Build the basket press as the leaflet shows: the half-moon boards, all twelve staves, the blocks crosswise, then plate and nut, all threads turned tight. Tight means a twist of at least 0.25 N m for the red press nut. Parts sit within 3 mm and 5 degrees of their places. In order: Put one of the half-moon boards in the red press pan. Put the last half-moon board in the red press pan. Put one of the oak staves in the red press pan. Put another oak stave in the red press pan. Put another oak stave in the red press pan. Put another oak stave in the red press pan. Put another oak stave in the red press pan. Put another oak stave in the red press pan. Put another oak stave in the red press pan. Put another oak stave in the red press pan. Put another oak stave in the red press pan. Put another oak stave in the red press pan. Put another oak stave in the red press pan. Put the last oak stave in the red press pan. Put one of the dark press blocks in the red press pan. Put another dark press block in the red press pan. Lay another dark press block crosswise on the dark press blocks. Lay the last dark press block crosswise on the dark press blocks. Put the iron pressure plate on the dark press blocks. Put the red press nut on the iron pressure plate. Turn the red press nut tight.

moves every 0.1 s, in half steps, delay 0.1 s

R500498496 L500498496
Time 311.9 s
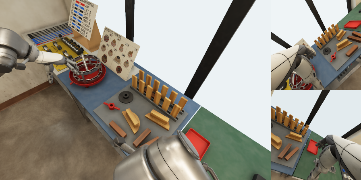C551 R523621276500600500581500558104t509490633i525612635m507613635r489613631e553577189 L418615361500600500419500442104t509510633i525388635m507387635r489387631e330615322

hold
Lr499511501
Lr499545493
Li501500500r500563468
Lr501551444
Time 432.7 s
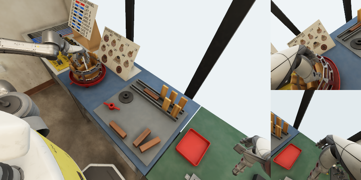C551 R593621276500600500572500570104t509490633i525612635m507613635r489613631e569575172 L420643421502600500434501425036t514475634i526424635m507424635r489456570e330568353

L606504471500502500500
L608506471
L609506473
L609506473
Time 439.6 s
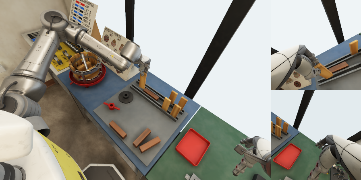C551 R593621276500600500572500570104t509490633i525612635m507613635r489613631e569575171 L517639397501600500441501420007t516463634i525440636m507440635r489454560e411569394

L385478525498488502500t500484495
L387478525498488500500t500484495
L387480523500488500500t500484495
L387480523500488502500t500484495
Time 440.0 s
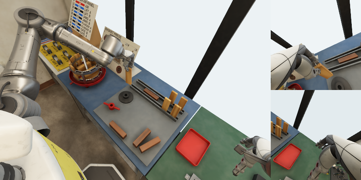C551 R593621276500600500572500570104t509490633i525612635m507613635r489613631e569575171 L491634402501600500449501414007t516463634i525440636m507440635r489454560e388567391

L387478523498488502500t500484495
L387478523498488502500t500484495
L387478523500488502500t500484495
L387478523500488502500t500484495
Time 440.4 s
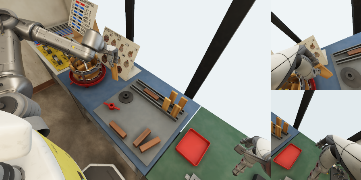C551 R593621276500600500572500570104t509490633i525612635m507613635r489613631e569575171 L468630407501600500456500410007t516463634i525440636m507440635r489454560e366567384

L389478523500488500500t500484495
L389478523500488500500t500484495
L391478523500490502500t500484495
L389478523498488502500t500484495
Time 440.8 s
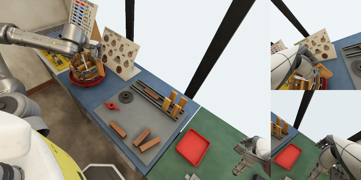C551 R593621276500600500572500570104t509490633i525612635m507613635r489613631e569576171 L447626412501600500463501407007t516463634i525440636m507440635r489454560e346567371

L389478523498488502500t500484495e436516436
L391478521500488500500t500484495
L391478521500488500500t500484495
L401480518500490502500t500484495
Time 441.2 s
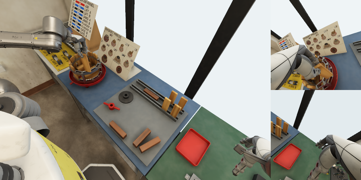C551 R593621276500600500572500570104t509490633i525612635m507613635r489613631e569576171 L422621417501600500472500404007t516463634i525440636m507440635r489454560e331570356

L421482515500492502500t500484495
L448488509500494502500t500484495
L476494503t500484495
Lt499484495
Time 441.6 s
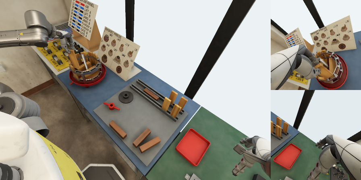C551 R593621276500600500572500570104t509490633i525612635m507613635r489613631e569576172 L405618421501600500477500403007t516463634i525440636m507440635r489454560e324572345

Lt499484495
Lt499484495
Lt499484495
Lt499484495
L502498496t499484495
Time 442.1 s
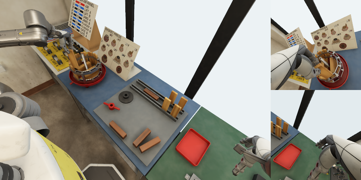C551 R593621276500600500572500570104t509490633i525612635m507613635r489613631e569576172 L404618421500600500478500402007t516463634i525440636m507440635r489454560e324572345

Lt499484495
Lt499484495
Lt499484495
Lt499484495
L498502498t499484494i499509496
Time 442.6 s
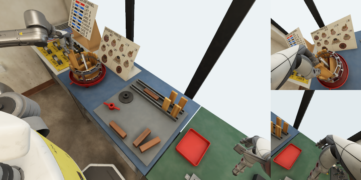C551 R593621276500600500572500570104t509490633i525612635m507613635r489613631e569576172 L404618421500600500478500402007t516463634i525440636m507440635r489454560e324572345

L500524500500500498500t499484494
L500546502t499484495e500504504
L500554502t499484495i498508497e502504506
L500550500t499484495e502502506
